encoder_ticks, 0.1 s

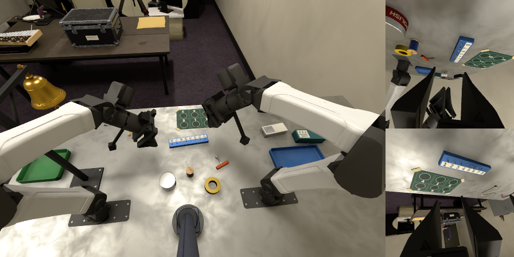R joints 31 -17 120 41 82 -6, 309 -127 939, 43 43 -80, -65 75 5, 40. L joints 29 -18 127 42 56 -47, 269 105 918, 8 -69 -72, 100 9 3, 50. Camera -86 -7 1437, 60 -6 -80, -9 -100 0
2400,1851,3416,2511,2976,1978,40,2378,1841,3487,2530,2684,1508,50

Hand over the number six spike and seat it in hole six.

2400,1851,3416,2511,2976,1978,39,2378,1836,3487,2530,2684,1508,50
